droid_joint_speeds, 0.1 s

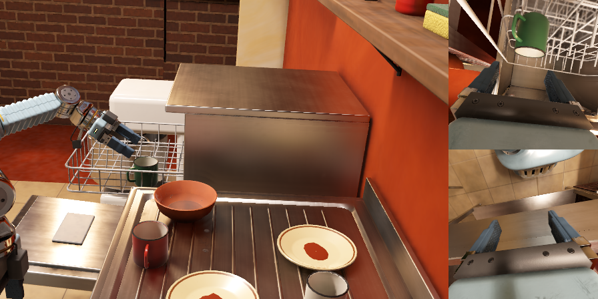R joints -16 -3 26 84 -15 111 37, 313 -138 942, 0 0 -100, 0 100 0, 94. L joints 25 -11 -26 81 35 64 -68, 399 580 938, 84 -2 -54, 3 100 0, 90. Torso joints 248. Camera 646 -794 1529, 1 92 -39, 100 1 5

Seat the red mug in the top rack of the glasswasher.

[0.00, 0.00, 0.00, 0.00, 0.00, 0.00, 0.00, 0.00, -0.15, -0.02, 0.37, -0.38, -0.45, 0.58, 0.39, 0.04, 0.000]
